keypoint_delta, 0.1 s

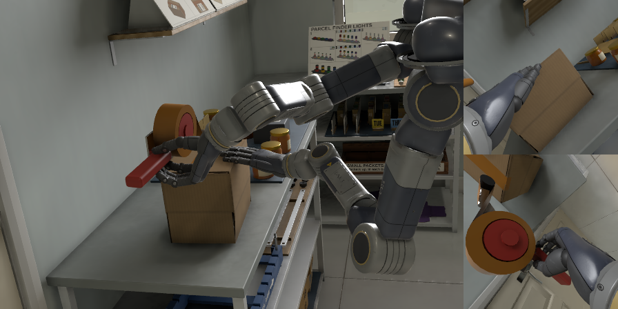R -178 355 1030, -97 -1 25, 4 98 19, 16, tips 15 31 125, 26 63 125, 4 61 125, -12 59 121, -28 59 109. L -8 547 1329, -54 77 35, 62 64 -45, 30, tips 55 -104 75, 27 -144 97, 4 -153 102, -18 -145 97, -40 -123 85. Base. Camera 668, -4 33 94, 99 11 0

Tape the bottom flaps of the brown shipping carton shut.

R503458526502517505500487496t499538482i495479491m501494497r501492497l500499500 L496507499505500503508508498t500501501i500500499m500500500r500500500l499510509 B500500500
